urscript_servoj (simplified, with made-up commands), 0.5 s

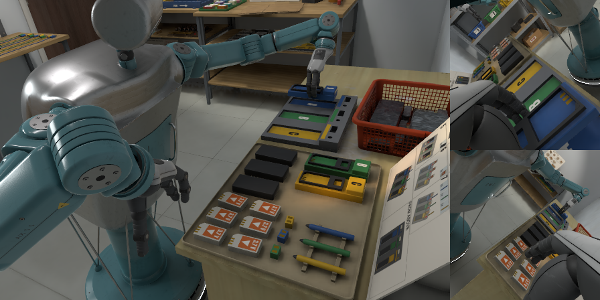R joints 98 69 -44 104 127 -103 -49, 449 -311 951, 0 0 -100, -11 99 0, 96, tips 15 -12 123, 21 106 124, 4 106 125. L joints 82 68 -38 59 106 -114 -95, 499 518 824, 0 0 -100, 2 100 0, 52, tips 15 -13 124, 21 -79 125, 4 -80 125. Torso joints 101. Base. Camera 734 -608 1317, -40 74 -54, 90 42 -9
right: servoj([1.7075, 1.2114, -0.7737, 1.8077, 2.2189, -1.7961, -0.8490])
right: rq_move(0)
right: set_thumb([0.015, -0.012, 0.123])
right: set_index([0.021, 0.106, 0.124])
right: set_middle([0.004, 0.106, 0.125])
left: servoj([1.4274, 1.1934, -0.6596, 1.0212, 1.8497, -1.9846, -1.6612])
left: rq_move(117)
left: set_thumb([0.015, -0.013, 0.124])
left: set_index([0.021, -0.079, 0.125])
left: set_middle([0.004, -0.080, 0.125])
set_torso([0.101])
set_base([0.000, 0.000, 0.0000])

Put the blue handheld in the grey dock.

right: servoj([1.7085, 1.2113, -0.7733, 1.8077, 2.2193, -1.7972, -0.8480])
left: servoj([1.4409, 1.1943, -0.7509, 0.9327, 1.8425, -1.9483, -1.7776])
left: rq_move(156)
left: set_thumb([0.017, -0.045, 0.116])
left: set_index([0.020, -0.058, 0.121])
left: set_middle([0.004, -0.067, 0.122])
set_base([0.000, 0.000, 0.0001])
